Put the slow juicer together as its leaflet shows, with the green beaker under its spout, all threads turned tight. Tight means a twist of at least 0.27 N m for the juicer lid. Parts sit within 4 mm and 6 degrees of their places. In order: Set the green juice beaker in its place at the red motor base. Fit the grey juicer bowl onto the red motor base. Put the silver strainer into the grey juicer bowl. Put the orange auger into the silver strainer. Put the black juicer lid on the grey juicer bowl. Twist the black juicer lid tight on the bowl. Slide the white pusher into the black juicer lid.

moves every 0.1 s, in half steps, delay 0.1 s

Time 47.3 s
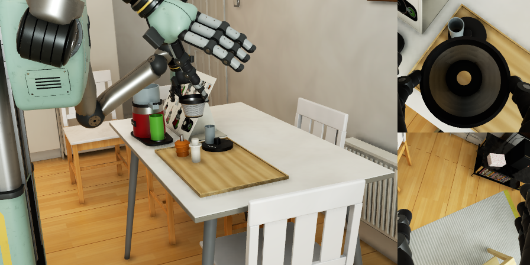C517 R505538470566574512556462426126t500425645i523574647m500574647r477574647e446445520 L487608717529587540581500442102t500563645i523421645m500444647r477421645e400607665

L456462592501488502500
L452464593501488502500
L451466591502490499500
L447470590502490499500
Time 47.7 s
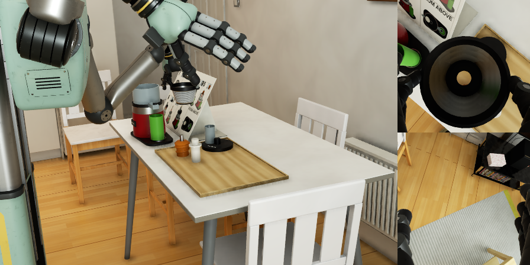C517 R505538470566574512556462426126t500425645i523574647m500574647r477574647e446445520 L477599741525587542586500449102t500563645i523421645m500444647r477422645e409604670

L444472587502490499500
L440472588502490499500
L437474587502490499500
L436476583500490500500
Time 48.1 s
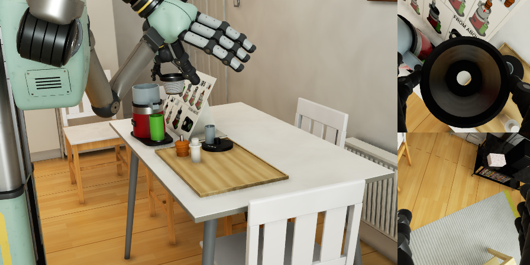C517 R505538470566574512556462426126t500425645i523574647m500574647r477574647e446445520 L467594758523587544589499454102t500563645i523421645m500443647r477422645e412600675

L434478582501490502500
L431480581503490501500
L429480579502490499500
L429484575502490499500
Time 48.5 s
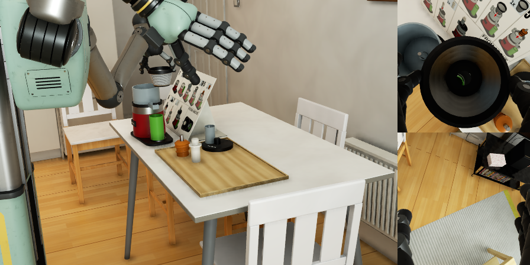C517 R505538470566574512556462426126t500425645i523574647m500574647r477574647e446445520 L451589779519587546592500461102t500563645i523421645m500444647r477422645e414592686

L431492568502490499500
L443508552500492500500
L458524539503494501500
L475540521503496501500
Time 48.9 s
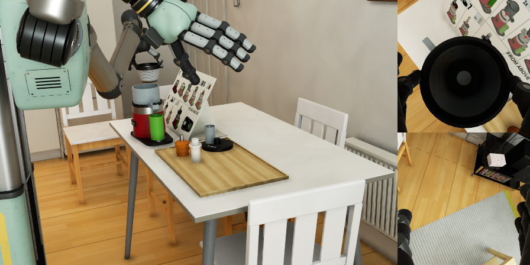C517 R505538470566574512556462426126t500425645i523574647m500574647r477574647e446445519 L439589793517587547594499467102t500563645i523421645m500443647r477422645e414588691

L487548506
L496544499
L499532496
L499516496
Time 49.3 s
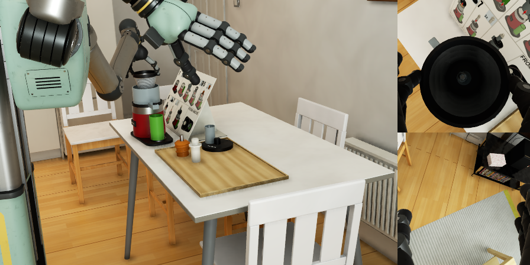C517 R505538470566574512556462426126t500425645i523574647m500574647r477574647e446445519 L436599796516587547595500468102t500563645i523421645m500443647r477422645e414590689

L497506497
L497500497
hold
hold
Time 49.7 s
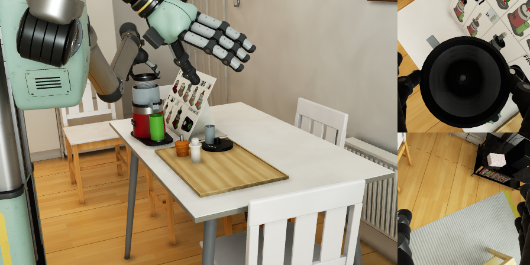C517 R505538470566574512556462426126t500425645i523574647m500574647r477574647e446445519 L436601796516586548595500469102t500563645i523421645m500443647r477422645e414591688

hold
L497500497
L495504497
L495508497
L495508497
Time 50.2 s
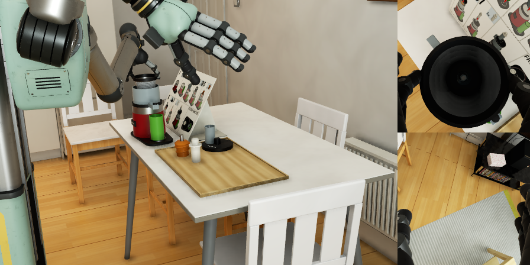C517 R505538470566574512556462426126t500425645i523574647m500574647r477574647e446445519 L435602796516586548595500469102t500563645i523421645m500443647r477422645e414591688

L497508497
L499510496
L499510496
L497508497
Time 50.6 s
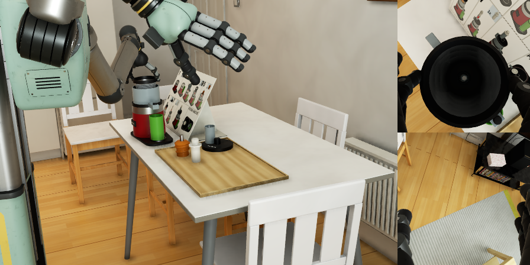C517 R505538470566574512556462426126t500425645i523574647m500574647r477574647e446445519 L435605796516586548595500469102t500563645i523421645m500443647r477422645e414592686

L496508495
L498510494
L499510496
L499510496
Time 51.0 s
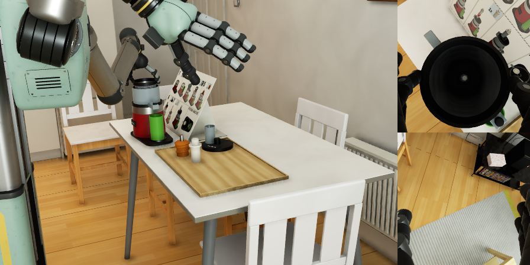C517 R505538470566574512556462426126t500425645i523574647m500574647r477574647e446445519 L435607796516587548595500469102t500563645i523421645m500443647r477422645e415592686

L497508497
L497508497
L497508497
L499510496
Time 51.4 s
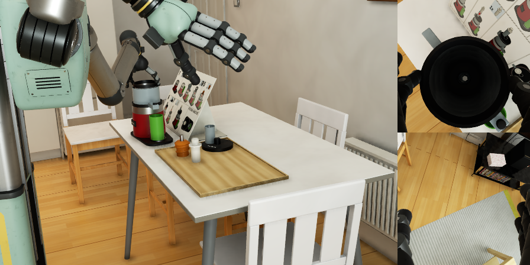C517 R505538470566574512556462426126t500425645i523574647m500574647r477574647e446445519 L435609796516586548595500469102t500563645i523421645m500443647r477422645e415593685

L499510496
L499510496
R497502497 L499498496
hold
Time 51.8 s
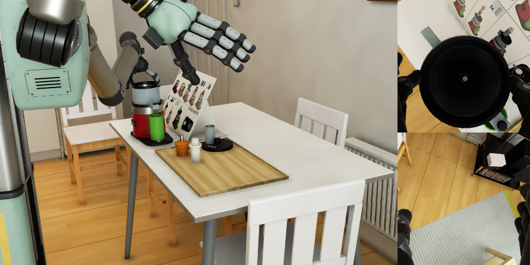C517 R505539470566574512556462426126t500425645i523574647m500574647r477574647e446445520 L435610796516586548595500469102t500563645i523421645m500444647r477422645e415593684

hold
hold
hold
hold
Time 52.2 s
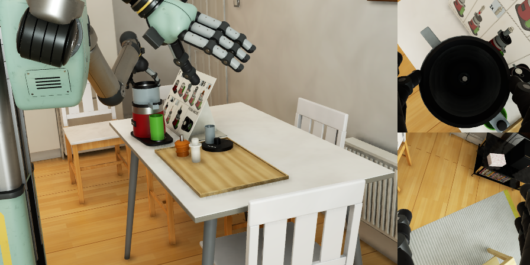C517 R505538470566574512556462426126t500425645i523574647m500574647r477574647e446445520 L435610796516586548595500469102t500563645i523421645m500444647r477422645e415593685

Lt500489502m500516501
Lt500498500m500503500
Lt500501500m500499500
hold
Lt500501500m500500501
Lm500500501
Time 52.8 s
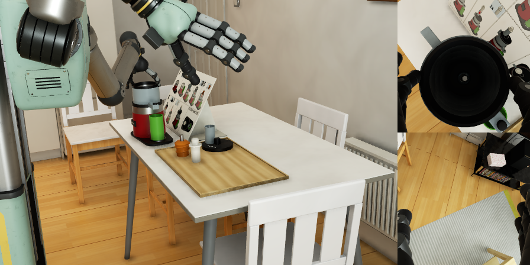C517 R505538470566574512556462426126t500425645i523574647m500574647r477574647e446445520 L435610796516586548595500469105t500565645i523421645m500442647r477422645e415593685

Lt500504501m500496500
Lt500508501i500489494m500492500r500489494
Lt500507500i500484490m500492499r500486492
Lt500503499i500483489r500483489
L496496493i500487491r500487491
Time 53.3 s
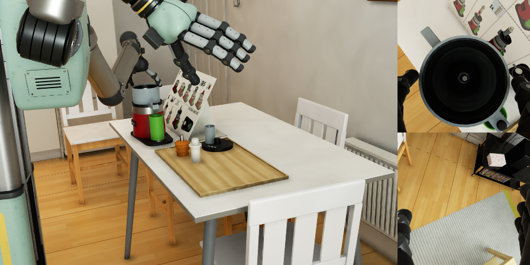C517 R505538470566574512556462426126t500425645i523574647m500574647r477574647e446445520 L435610796516586548595500469118t500571646i523414641m500435647r477415641e415593685

L493488483t500499500i500490493r500490492
L492482469t500498500i500493495m500499500r500493495
L497478451r500495496
L506482433501502502500
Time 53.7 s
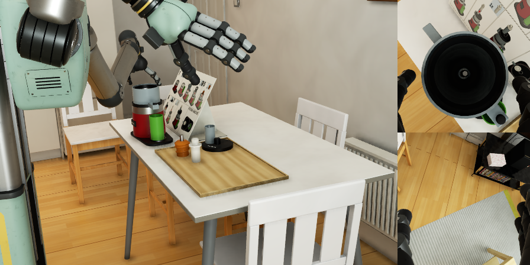C517 R505538470566574512556462426126t500425645i523574647m500574647r477574647e446445520 L434608793516586548595500469120t500571645i523399631m500433646r477401632e414595683

L519494421502504499500i500499499r500498499
L533510412504504499500
L548526407504506499500
L554534405504506499500
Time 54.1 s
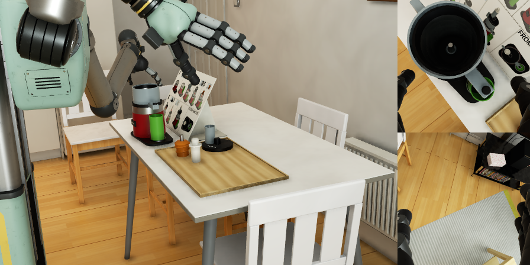C517 R505538470566574512556462426126t500425645i523574647m500574647r477574647e446445520 L438606777517585549594501467119t500569645i523398630m500432646r477397629e409602673

L556538407503506497500
L554538407505506496500
L554538405505506496500
L551538404504508499500
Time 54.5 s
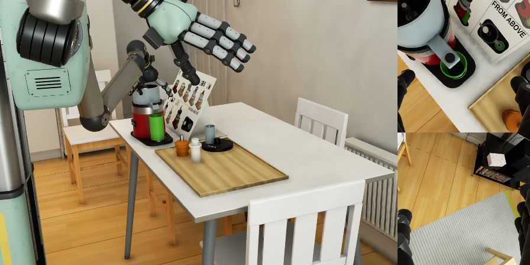C517 R505538470566574512556462426126t500425645i523574647m500574647r477574647e446445520 L450614758520583551593501463119t500569645i523398629m500432646r477397629e403610658

L550538406504506499500
L552538406505506496500
L550536406505506496500
L548536407503508497500
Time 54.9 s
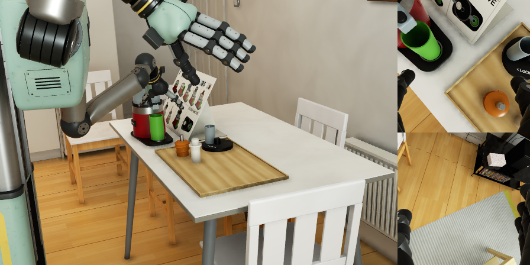C517 R505538470566574512556462426126t500425645i523574647m500574647r477574647e446445520 L462622737523581553591501459119t500569645i523398629m500432646r477397629e388611650

L543532417504506499500
L534524430503504497500
L523516453501504497500
L516508470
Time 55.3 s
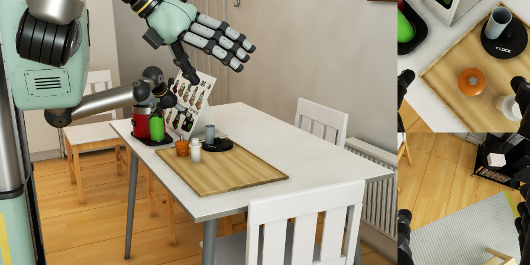C517 R505538470566574512556462426126t500425645i523574647m500574647r477574647e446445520 L471630719527579555589500455119t500569645i523398629m500432646r477397629e373603664

L507500483500502500500
hold
hold
hold
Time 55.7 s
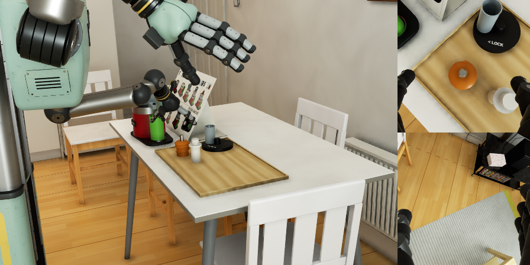C517 R505538470566574512556462426126t500425645i523574647m500574647r477574647e446445520 L473631716528579554589500454119t500569645i523398629m500432646r477397629e373602665

L500506500t500498500m500503500
L503516501502500499500t500494500m500507500
L503528503t500491500m500510500e523522461
L504536505502498499500t500490500m500511500e527526452
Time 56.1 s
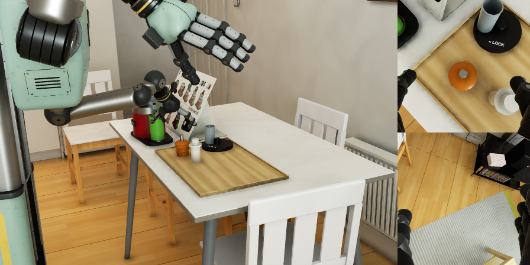C517 R505538470566574512556462426126t500425645i523574647m500574647r477574647e446445520 L474634717528579555589500454111t500566645i523398629m500437647r477397629e374604661

L502546508t500492499m500511500e534530441
L504548507t500494499m500511500
L504542505t500495499m500511500
L503532503t500494500m500512500
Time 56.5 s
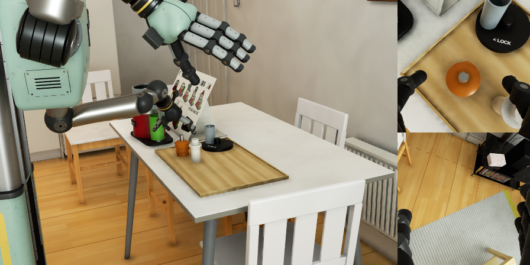C517 R505538470566574512556462426126t500425645i523574647m500574647r477574647e446445520 L475642719528579555589500455091t500557645i523398629m500448647r477397629e377608653

L501520502t500492500m500512500
L500512500t500491500m500512500
L497506499t500491500m500512500
Lt500491500m500512500
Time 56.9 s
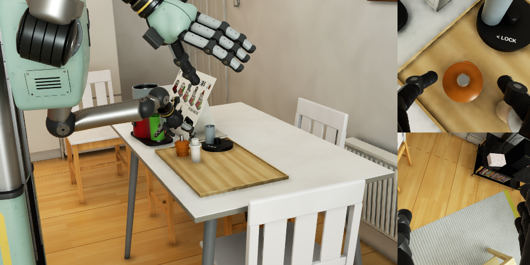C517 R505538470566574512556462426126t500425645i523574647m500574647r477574647e446445520 L475648720528579555589500455071t500550645i523398629m500462647r477397629e379610648

Lt500491500m500505500
Lt500491500m500505500
L499498498t500490500m500503500
Lt500489500
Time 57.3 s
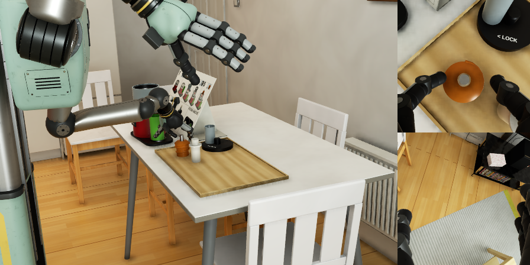C517 R505538470566574512556462426126t500425645i523574647m500574647r477574647e446445520 L475648720528579555589500455052t500541645i523398629m500471647r477397629e379610648

Lt500496500m500501500
Lt500496499i500501501m500508498r500502501
L497498499t500499500i500500499m500501500r500500499
Lt500495500r500499499
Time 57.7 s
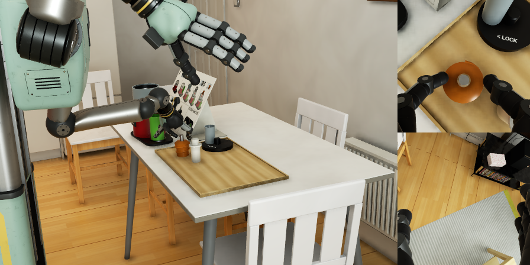C517 R505538470566574512556462426126t500425645i523574647m500574647r477574647e446445520 L475648720528579555589500455041t500533645i523398629m500474646r477398630e379610648

Li500499499m500497501
Lt500498500m500501500r500499500
L501500496t500499500m500501500
L500502494t500497500m500505500
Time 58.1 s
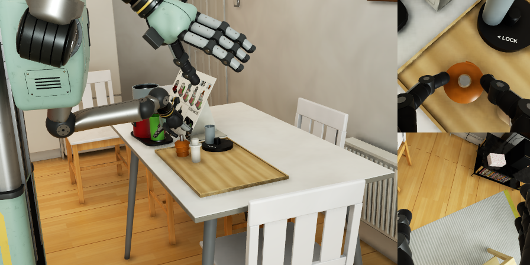C517 R505538470566574512556462426126t500425645i523574647m500574647r477574647e446445520 L475648720528579555589500455036t500529645i523397628m500475646r477397628e379610648

Lt500493500m500508500
L499500496t500490500m500510500
L499500496t500488500m500511500
Lt500488500m500505500
